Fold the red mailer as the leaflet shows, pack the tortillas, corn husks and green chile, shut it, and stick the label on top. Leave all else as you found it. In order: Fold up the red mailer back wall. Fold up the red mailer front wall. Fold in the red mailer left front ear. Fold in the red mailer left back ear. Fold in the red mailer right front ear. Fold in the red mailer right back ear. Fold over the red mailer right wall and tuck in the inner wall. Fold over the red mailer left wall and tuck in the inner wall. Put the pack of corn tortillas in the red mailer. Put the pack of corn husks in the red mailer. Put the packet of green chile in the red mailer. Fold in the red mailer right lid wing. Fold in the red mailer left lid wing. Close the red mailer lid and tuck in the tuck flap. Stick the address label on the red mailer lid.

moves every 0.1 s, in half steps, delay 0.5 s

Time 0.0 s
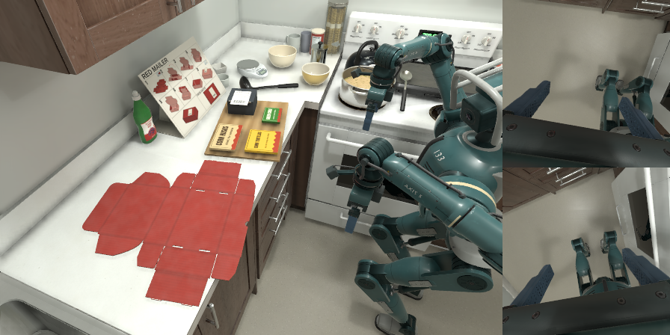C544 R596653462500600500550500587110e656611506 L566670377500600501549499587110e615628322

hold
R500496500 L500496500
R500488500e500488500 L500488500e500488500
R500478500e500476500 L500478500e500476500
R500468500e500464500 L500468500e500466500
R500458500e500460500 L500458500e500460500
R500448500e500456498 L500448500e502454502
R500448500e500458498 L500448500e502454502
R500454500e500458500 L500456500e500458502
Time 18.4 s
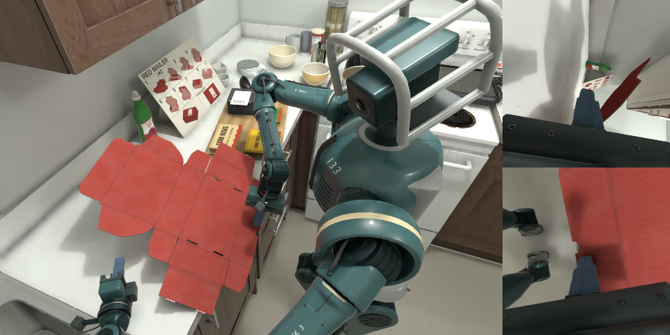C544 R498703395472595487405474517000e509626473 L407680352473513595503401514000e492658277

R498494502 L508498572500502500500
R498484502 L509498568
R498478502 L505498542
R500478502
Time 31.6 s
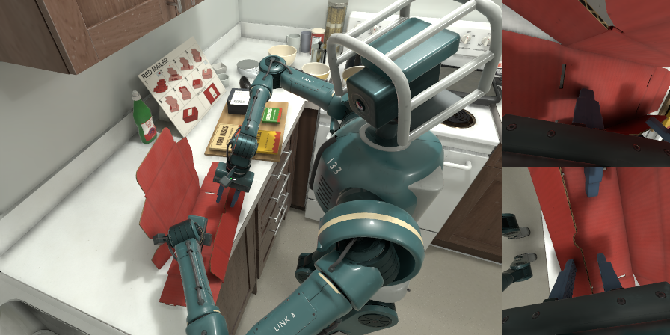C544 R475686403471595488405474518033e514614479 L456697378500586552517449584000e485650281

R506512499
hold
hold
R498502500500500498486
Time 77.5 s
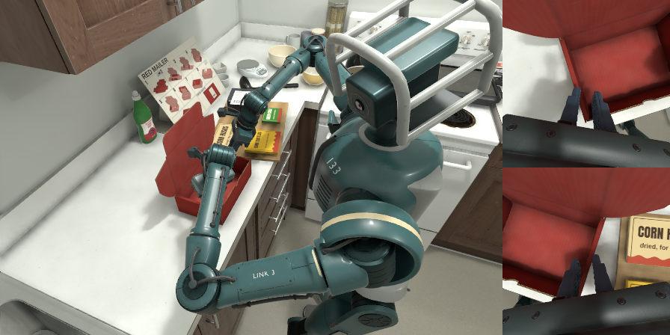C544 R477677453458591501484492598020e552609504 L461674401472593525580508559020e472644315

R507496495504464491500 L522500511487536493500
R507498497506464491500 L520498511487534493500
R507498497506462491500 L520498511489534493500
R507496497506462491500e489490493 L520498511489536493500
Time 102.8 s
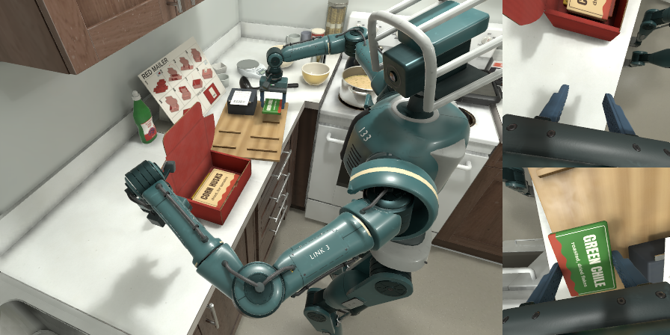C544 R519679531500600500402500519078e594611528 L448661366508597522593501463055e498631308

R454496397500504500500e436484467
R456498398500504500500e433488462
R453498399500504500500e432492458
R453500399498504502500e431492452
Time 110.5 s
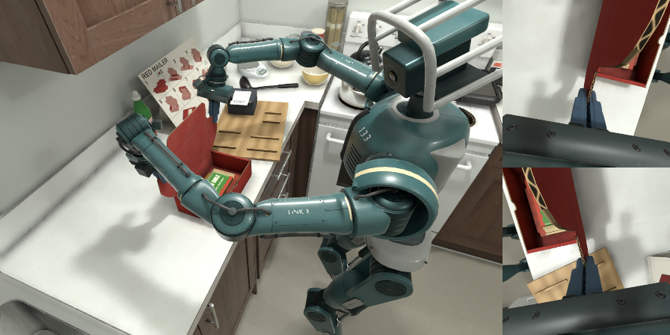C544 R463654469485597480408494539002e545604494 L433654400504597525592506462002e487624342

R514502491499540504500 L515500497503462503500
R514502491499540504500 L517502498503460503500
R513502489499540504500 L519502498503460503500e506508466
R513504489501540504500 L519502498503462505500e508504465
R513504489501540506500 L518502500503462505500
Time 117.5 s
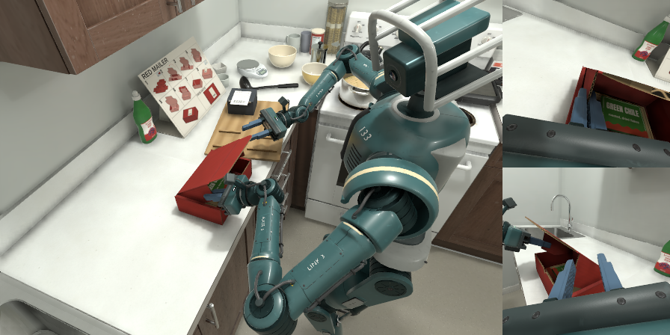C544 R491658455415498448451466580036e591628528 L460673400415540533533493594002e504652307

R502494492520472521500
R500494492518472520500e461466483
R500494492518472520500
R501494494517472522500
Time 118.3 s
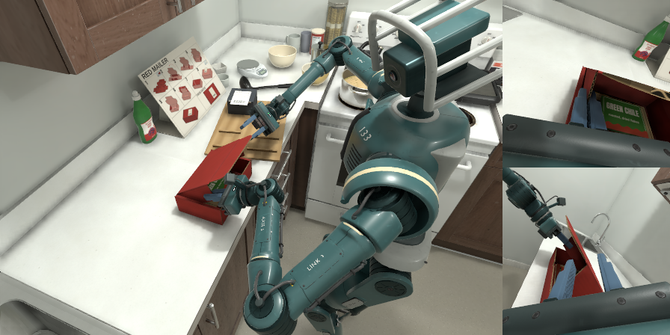C544 R492655452443495418441433545036e580617525 L460673400415540533533493594002e504652307

R486500464
R489500475
hold
R498500498
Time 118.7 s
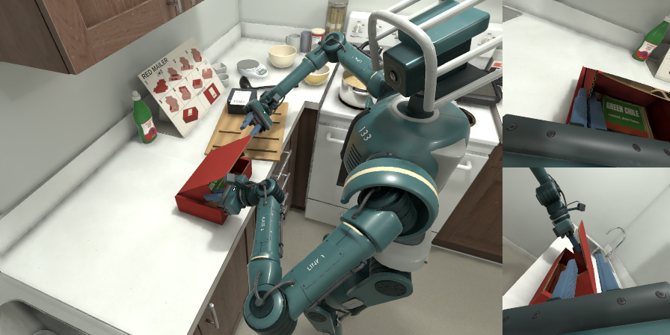C544 R492654451461500408445420524030e572613521 L460673400415540533533493594002e504652307

R500500500500500500470
hold
hold
hold
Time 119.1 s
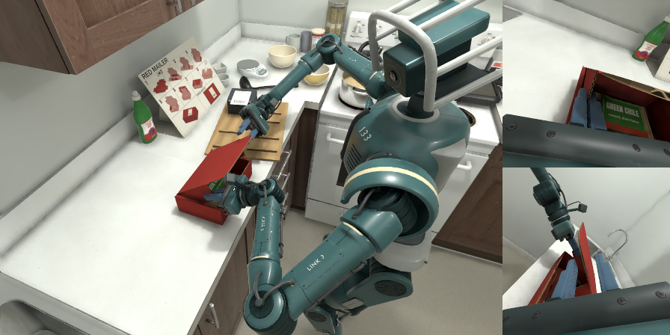C544 R489654443463500407446419522030e568614519 L460673400415540533533493594002e504652307

hold
hold
hold
hold
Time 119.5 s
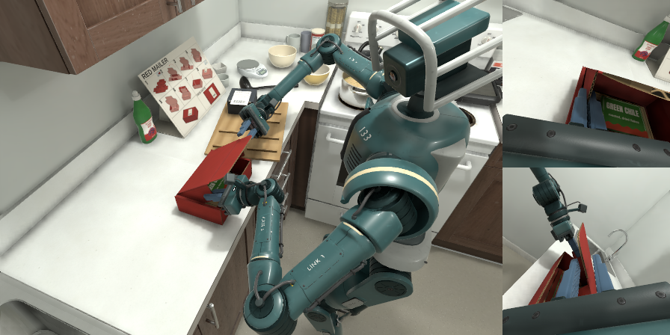C544 R489654443463500407446419522018e568614519 L460673400415540533533493594002e504652307

hold
hold
hold
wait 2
R500498502
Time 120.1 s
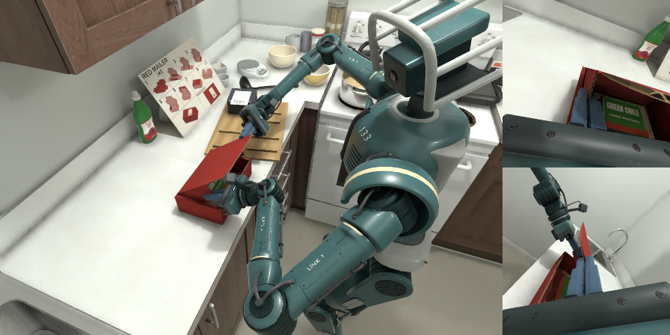C544 R489654443463500407446419522002e568614518 L460673400415541533533493594002e504652307

hold
hold
L500500500500500500500
hold
R500500502
hold
L500500500
hold
hold
hold
L500500500500500500520
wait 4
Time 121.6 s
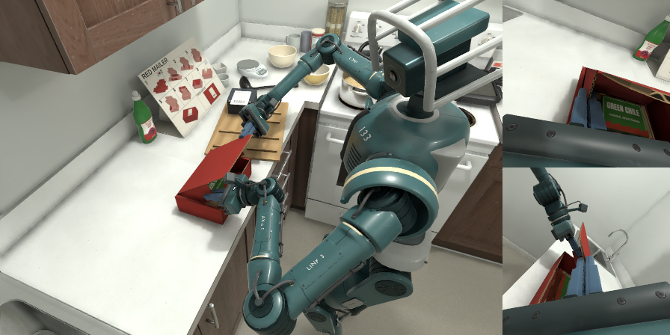C544 R489654443463500407446419522002e568614518 L460672400415541533533493594002e504652307

L509496496505510495500
L522492493512524491500
L533482483519530490500
L535476473521530490500
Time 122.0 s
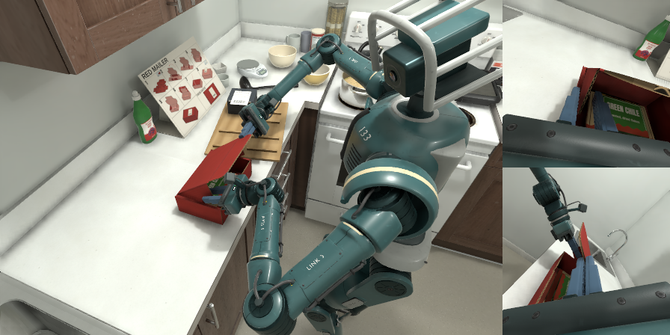C544 R489654443463499407446419522002e568614519 L460673400415541533533493594022e504652307

L519480463518528492500
R500500500502500500500 L496492454514526493500
R500504498506500512500 L482500451513524495500
R502506498511500525500 L480500450512522494478
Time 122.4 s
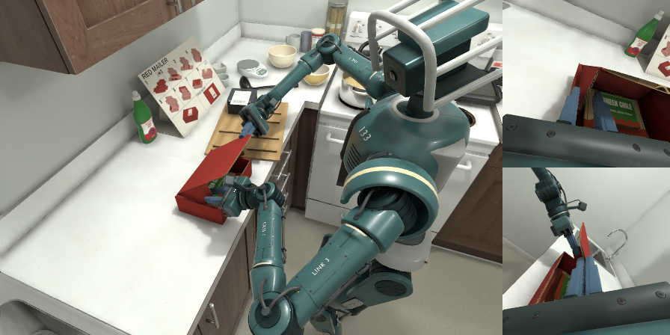C544 R489654443463499407446419522002e568614519 L462672399419542541540488591022e506649301

R502508498513500532500 L478500468507510485500
R502508498515500534500 L476500490499498475500
R502510498514500536500 L474502506494494470500
R502510500514500536500 L475502509493492468500
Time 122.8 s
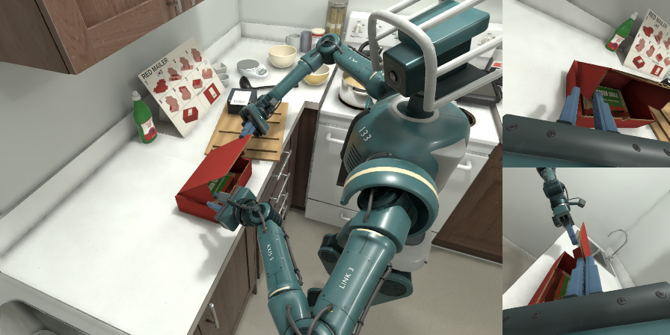C544 R489654443463500407446419522002e568613519 L466668392432540562557474578022e519637285

R502508500514502536500 L477502509495490466500
R500508500514502536500 L479502510495490466500
R500508500514500536500 L479504512493492468500
R500508500514500536500 L481506512493492468500
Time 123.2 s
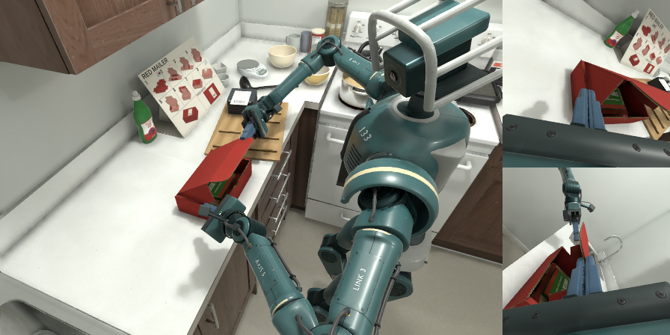C544 R490655443463500407464408515002e569616519 L461668385442543569559464572000e525631280

R498510502514500536500 L480510518490496471500
R498510502515500534500 L479512528485504474500e450502548
R498510502515502534500 L479518536483512476500
R498508502514502536500 L481522541481514475500
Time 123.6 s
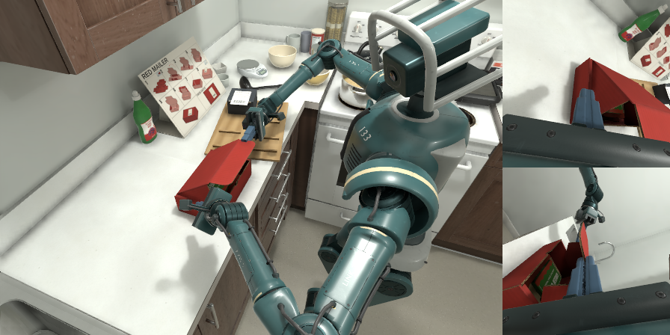C544 R490658443463500407492400504002e570619520 L456668387451560563542453578000e518632285

R498508502514502536500 L482526541481514475500
R498508502514500536500 L484526542481514477500
R495508503515500534500e496504499 L491530529487510485500
R495508503513500534500e495504497 L497534512e489508522
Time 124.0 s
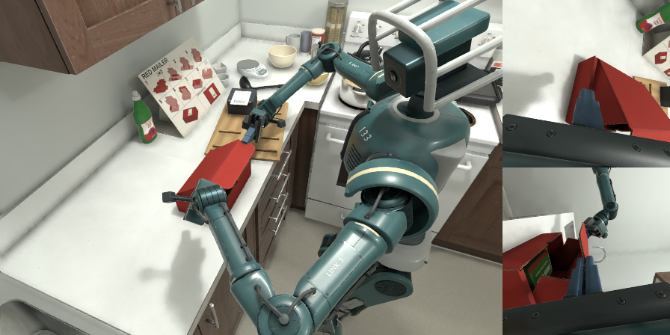C544 R490660443463500407517402493002e570622520 L451670392465574557532452582000e509634293

R493508503514502536500 L500538500e502512502
R494508501514502536500 L500536498
R494506501512500536500e495504497 L500540498
R491506502512500536500
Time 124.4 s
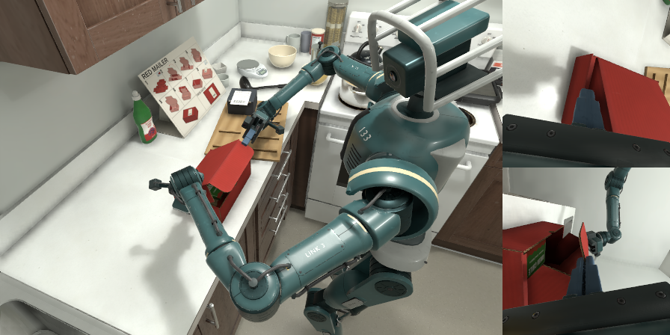C544 R490661443463500407541411483002e571625521 L448676401486586549533457584000e497635309

R489506502512500536500
R489506504513500534500e495506497
R491504502509500523500
hold
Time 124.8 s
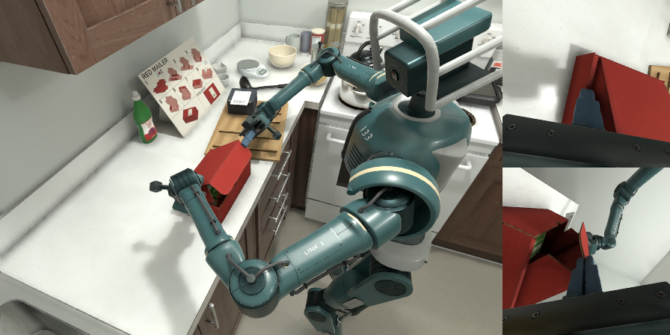C544 R489663443462500407562426474002e570626520 L448679401486585550534456583000e496636311

R494502501501500504500
hold
hold
R498500500494500488500
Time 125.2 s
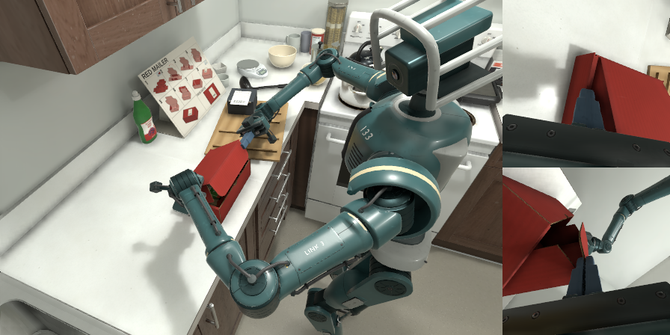C544 R488664444463500407576443469002e569627520 L448679401486585551534456583000e497636311

R500498498488500473500
R502496498485500466500
R502494498485500466500
R502494498485500468500
R502494498485500468500
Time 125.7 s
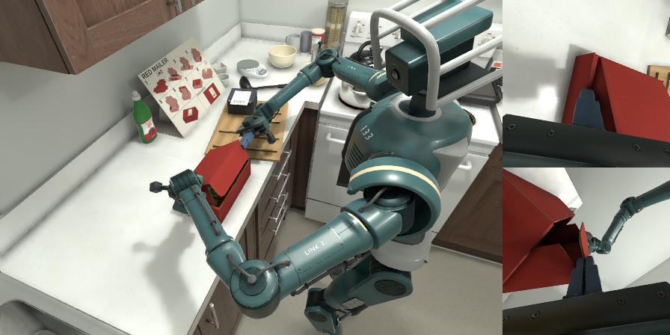C544 R488664444463500407579447468002e569627520 L448679401486585551534456583000e497636311

R502494498485500468500
R500492498485498468500
R500492498485498466500
R502492498485498466522
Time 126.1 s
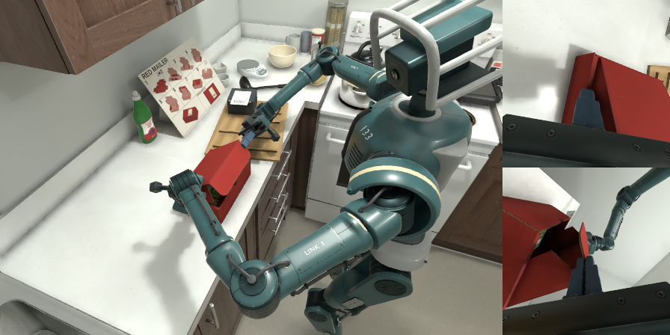C544 R489663443462500407564428474002e569624520 L448679401486585551534456583000e497636311

R502492498485498466500
R501496504489500469500
R509498531492500480500
R519500553496502491528
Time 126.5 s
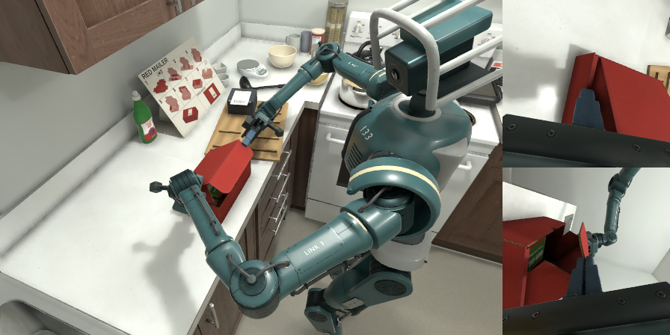C544 R490661443462500407544412482002e568622520 L448679401486585551534456583000e497636311

R523488544491512494500
R523474515485524493500
R523466499482530490500
R519468496482530488500
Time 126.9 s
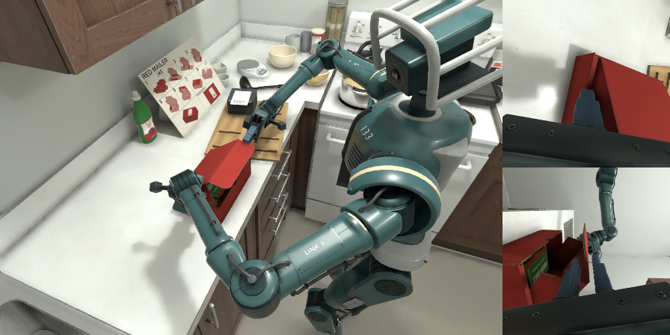C544 R491659443462500407521403491024e569618519 L448679401486585551534456583000e497636311

R514472493482532490500
R507476489486532491500
R499484485494526490500
R494490482499520494500
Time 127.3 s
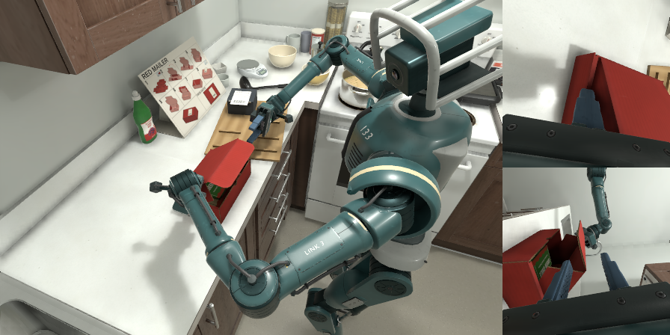C544 R496656450454496411515401497051e579617524 L448679401486585551534456583000e497636311

R492494482501518494500e512540501
R492496480503518495500e506540499
R491496477503516495500e492522498
R487494475503514495500e474496496
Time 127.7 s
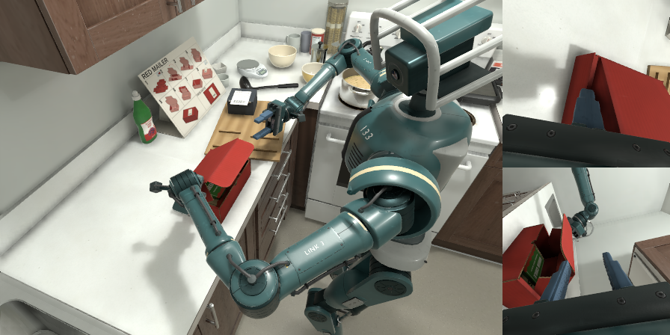C544 R500649449434490426508400506052e592623529 L448679401486585551534456583000e497636311

R485496476503516495500e464478496
R484500478503518495500
R480500473506522493500
R474498461507528489500
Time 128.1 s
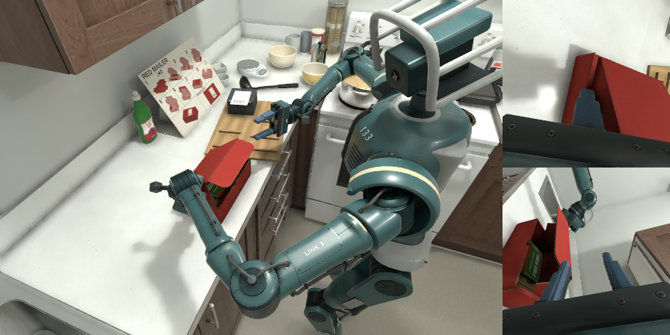C544 R500647445424493435504400505052e595630529 L448679401486585551534456583000e497637311

R466502451508528481500
R461506444511524472500e390424434
R460506442512518466500e401412420
R458508439512518466500e413414413
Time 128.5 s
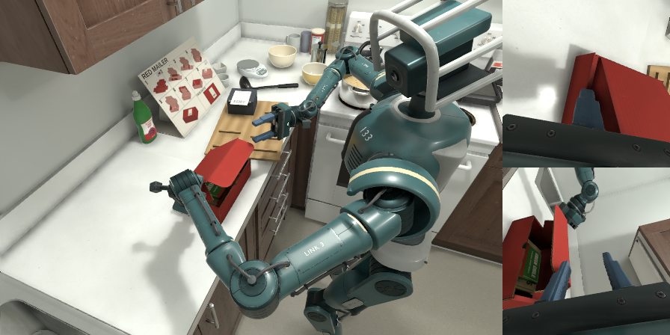C544 R498646439416498445501400502052e587628527 L448679401486585551534456583000e496637311

R458508441510518465500
R458508441510518465500
R460508442510516465500
R462508442510516465500
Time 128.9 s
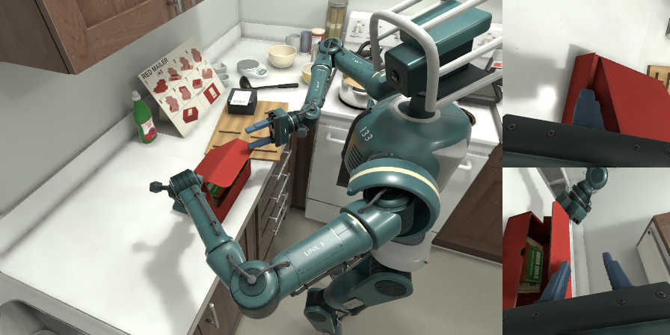C544 R492645429408512462489401497052e567615518 L448679401486585551534456583000e496637311

R471506455506512473500
hold
R494504499
hold
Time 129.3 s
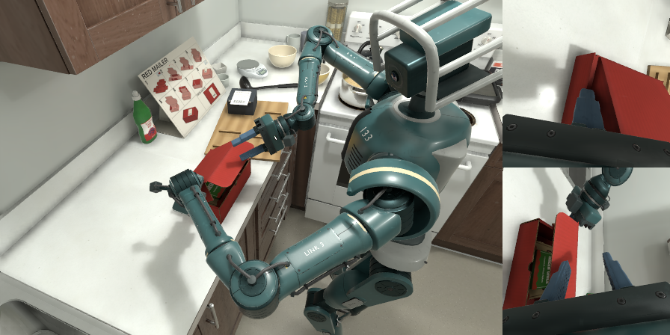C544 R484646417410537476464407492052e550599498 L448679401486585551534456583000e496637311

hold
hold
hold
R492506500
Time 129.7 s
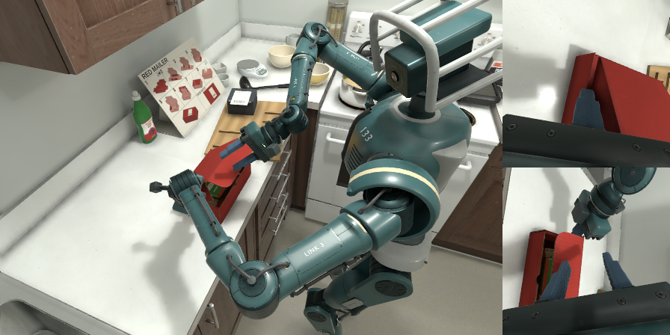C544 R479647407417553485448415491052e544592484 L448679401486585551534456583000e496637311

R492508500
hold
hold
hold
R494504501500502500500
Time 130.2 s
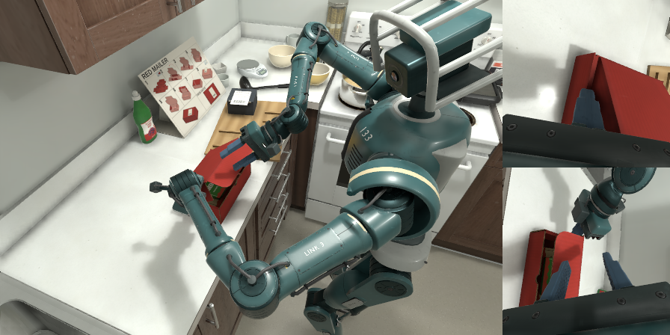C544 R479647408417553485448415491052e544592484 L448679401486585551534456583000e496637311

R494508501500504500500
R494518501
R494528501
R493532503e493510496
R491532502
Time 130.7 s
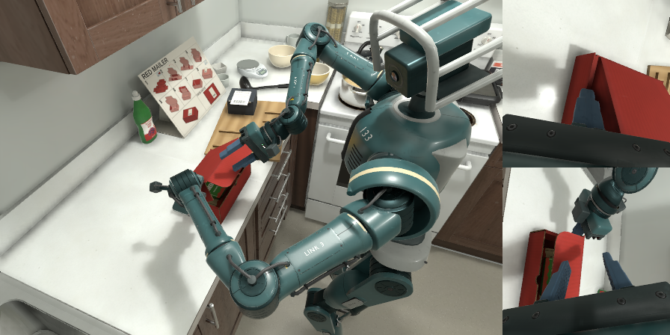C544 R479647408417553485448415491052e544593484 L448679401486585551534456583000e496637311

R487532505
R482534506500500498500
R477534509
R473532510
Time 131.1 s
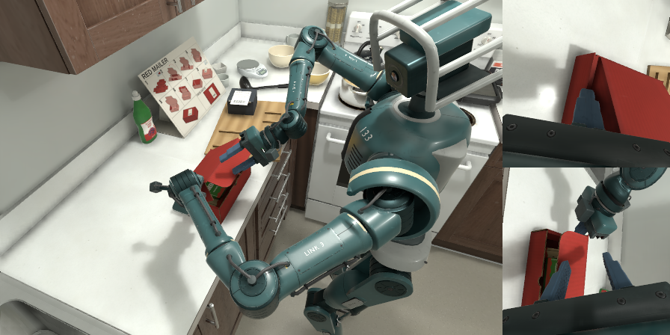C544 R478651408416553486448415492052e543595483 L448679401486585551534456583000e496637311

R470526514
R472522516
R476522515
R481526512
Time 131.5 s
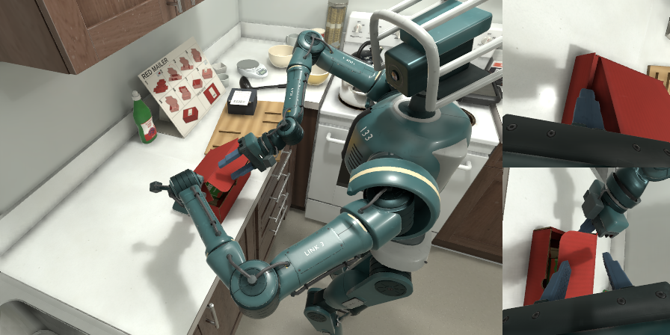C544 R476657408416553486448415492052e541598482 L448679401486585551534456583000e496637311

R488528508
R493528503500500500495
R496526501
R498528502500502498497
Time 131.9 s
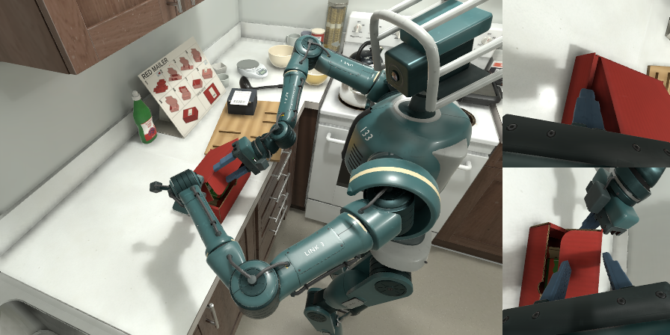C544 R473661410416553486448415492052e540602483 L448679401486585551534456583000e497637311

R500528502
R500530502e495512495
R500530502502500500500e495512495
R500528500e495514495
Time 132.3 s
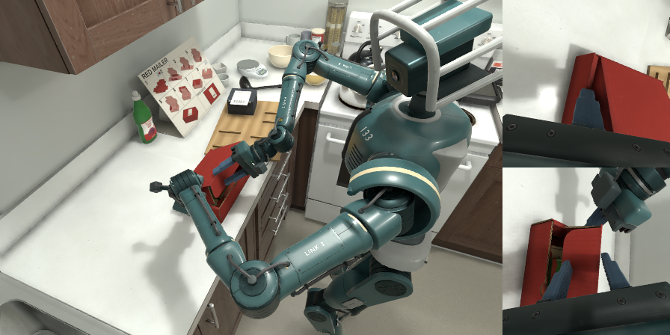C544 R472666411416553485448415492048e539605484 L448679401485585551534456583000e497637311

R498520502
hold
hold
R528482511500502498503 L498506498495502497500
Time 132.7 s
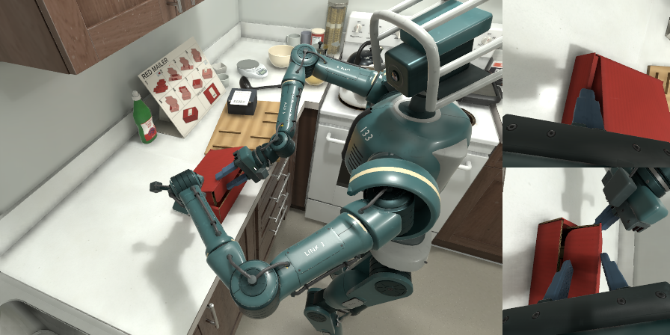C544 R473670411417553486447415492045e538608483 L448679401485585551534456583000e496637311

R561460520500504498500 L498472500
R561456540500516500500 L500438508496502499500
R544462559500530500500e518470520 L510422519
R529472572498536498500e518472519 L527448537498502500500
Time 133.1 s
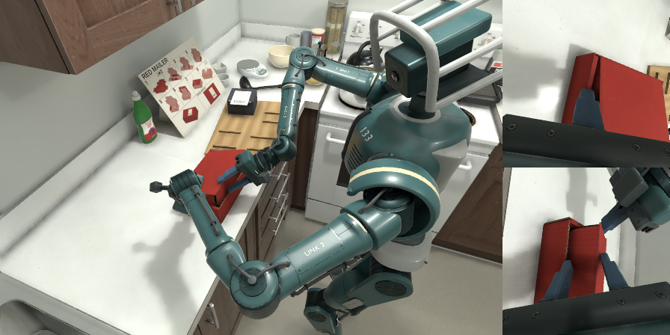C544 R474674410416553486448415492045e538610483 L448679401486585551534456583000e496637311

R522478577498538498500 L541476556498502498500
R521484581498540498497 L551490565501502496500e483488537
R518488582498540498500 L550494561501502496500
R516492584498540500500 L537510535
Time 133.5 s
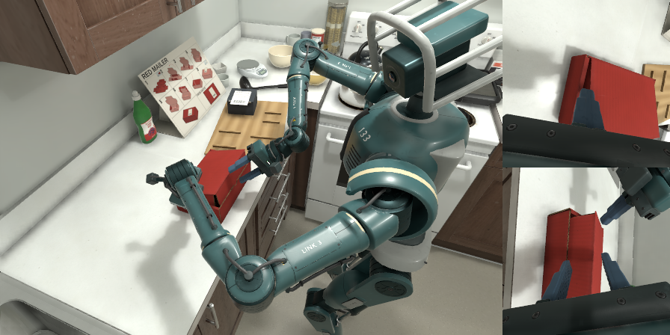C544 R484667417416553493447415496048e541605487 L448670403488586549535457583000e495635313

R514498585498540500500 L523528509500500498500
R514500583498540498500e516496520 L513536495
R514500581498538498500 L512532494
R512498583500538498500 L509530496
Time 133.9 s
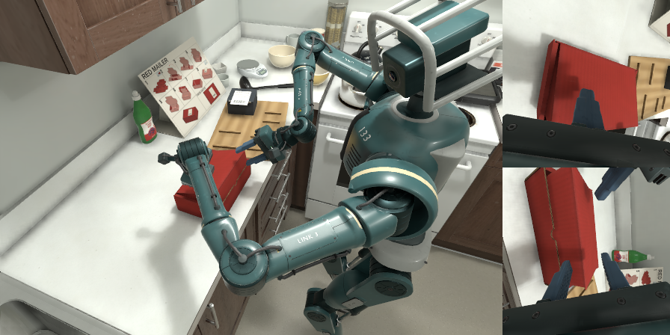C544 R488663431417555512446416510048e545601492 L456665413490587549535457583000e492631319

R512500583498538498500 L509534496
R506502581498538498500 L507536495
R500502580498540498500e513504517 L505534497
R494504579498540498500e508504510 L502528498
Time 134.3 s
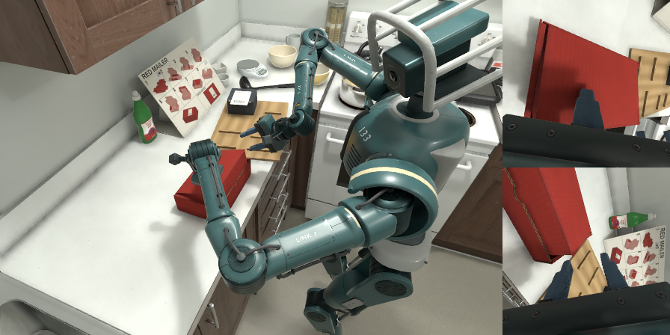C544 R492661451426556537451417528045e549601497 L462670417491587549534456583000e492633320

R487504577498538498500e506506510 L502522498
R485506577498538498500e503512507 L502516498
R483506576498538498500e499512504
R481508574498538498500
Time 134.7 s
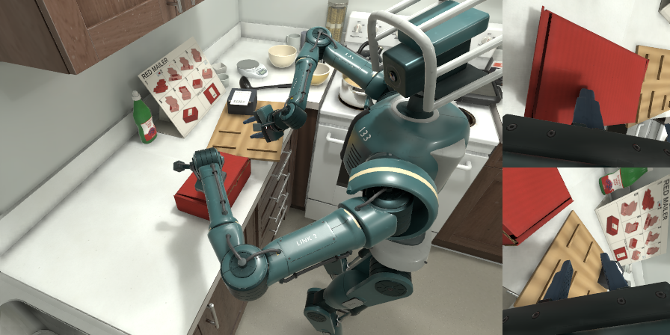C544 R494661466438558553459418540045e553602503 L463675416491587549535456583000e493635318

R481508574500538498500
R481506574500538500500
R481506574498538500500
R482506572498538498500
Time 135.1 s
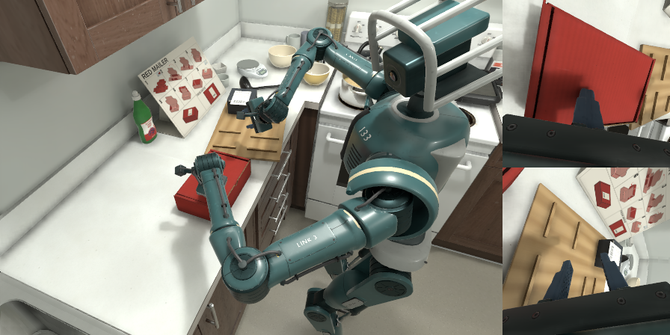C544 R491662483457559568471419551045e554603505 L463679416491586550535456583000e493637318

R482506572498536498500
R482506570498536500500
R484510572498536500500e475520476
R490528572500526498500
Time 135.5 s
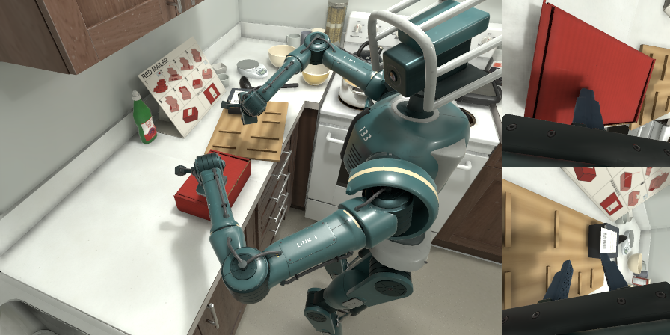C544 R488664499478560577485420558045e553607504 L463679416491586550535456583000e493637318

R497542569500516500500
R500532545
R500512518
hold
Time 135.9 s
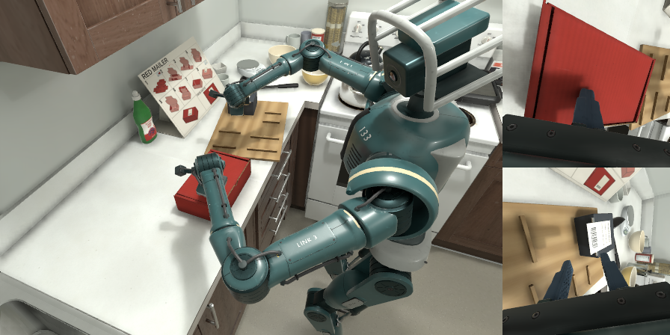C544 R484665515501562579501421562045e549611502 L463679416491586550535456583000e493637318

hold
hold
hold
R500498498
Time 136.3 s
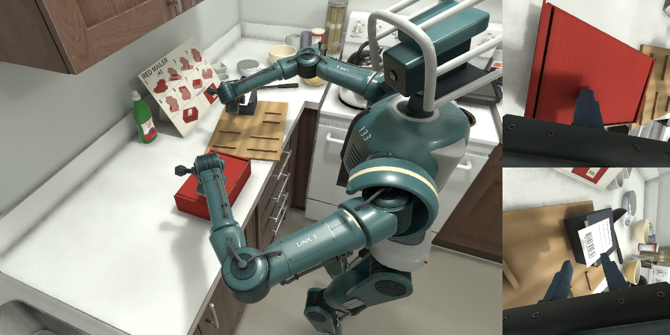C544 R483672528513562577510422561045e547617500 L463679416491586550535456583000e493637318

R502498498
R502498498
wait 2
R498514510500502500500 L502498498496516501500
R498526520 L503490497490530506500
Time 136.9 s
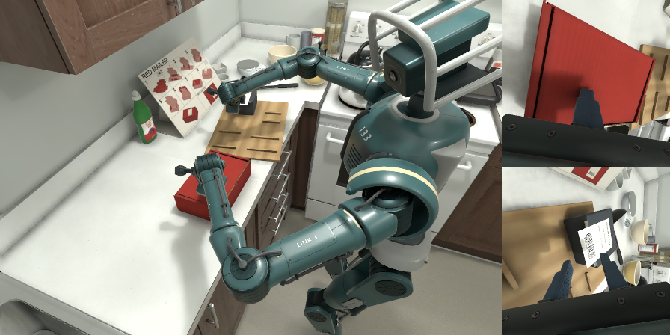C544 R483671528513562578510421561045e547617500 L463679416491586550535456583000e493637318

R500526529 L502484498488536508500
R503516533 L502478498488536508500
R506508538 L500478498490536508500
R504504536500500500487 L498480498490536508500
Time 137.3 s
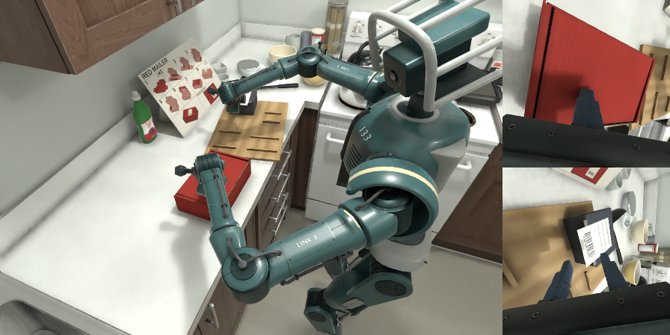C544 R483671528513562578510421561045e547617501 L463679416491586550535456583000e493637318

R503496523 L497484497490536508500
R501490506500500500473 L494486499488536508500
R499490496 L490486498488536508500
R499496494500500500473 L488488497490536508500
